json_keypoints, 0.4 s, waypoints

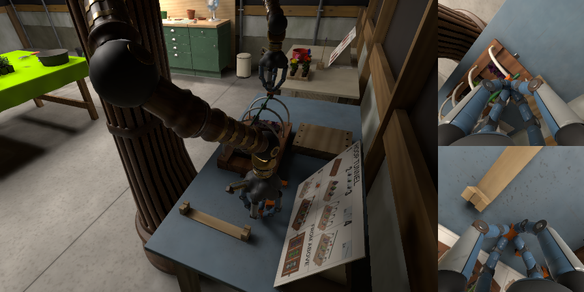R 561 -273 827, 0 0 -100, 4 100 0, 17, tips 0 -19 176, 23 0 178, 0 18 175, -22 0 178. L 443 300 1042, -1 0 -100, 0 100 0, 5, tips 0 12 178, 12 0 179, 0 -12 178, -13 0 178. Base. Camera 679 -824 1510, -35 73 -58, 91 40 -4
{"right": {"points": [561.0, -272.7, 947.2, 560.6, -291.4, 827.2, 562.1, -254.6, 827.1], "thumb": [0.0, -18.9, 176.3], "index": [22.5, -0.2, 177.8], "middle": [0.2, 17.6, 175.4], "ring": [-22.0, -0.5, 177.8]}, "left": {"points": [443.6, 300.3, 1162.3, 442.9, 312.9, 1042.3, 442.8, 288.0, 1042.3], "thumb": [0.0, 12.0, 178.5], "index": [12.3, 0.0, 178.9], "middle": [-0.3, -12.5, 178.4], "ring": [-12.8, -0.2, 178.3]}, "base": [0.0, 0.0, 0.000]}

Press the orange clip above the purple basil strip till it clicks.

{"right": {"points": [561.3, -272.5, 947.0, 561.1, -283.8, 827.1, 562.0, -262.0, 827.0], "thumb": [0.0, -11.7, 172.3], "index": [2.5, -0.3, 166.1], "middle": [0.2, 7.6, 169.6], "ring": [-1.2, -1.1, 165.3]}, "left": {"points": [443.3, 299.7, 1160.3, 442.7, 312.3, 1040.4, 442.6, 288.3, 1040.3], "thumb": [0.0, 11.8, 178.9], "index": [12.7, 0.0, 179.4], "middle": [-0.3, -11.9, 179.0], "ring": [-12.2, -0.2, 178.9]}, "base": [0.0, -0.1, 0.000]}
